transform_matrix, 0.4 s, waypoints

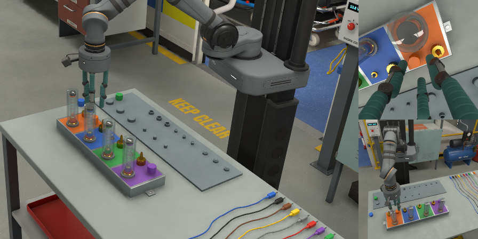R 629 -7 102, 0 0 -100, 48 -88 0, 40. Base. Camera 1233 1496 990, -46 -74 -50, -87 48 9
matrix: 0.876 0.482 -0.001 0.629 0.482 -0.876 -0.002 -0.007 -0.002 0.002 -1.000 0.102; gripper: 0.040
base: 0.000 0.000 0.000

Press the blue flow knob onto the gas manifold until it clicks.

matrix: 0.877 0.480 -0.006 0.610 0.480 -0.877 0.001 -0.165 -0.005 -0.004 -1.000 0.094
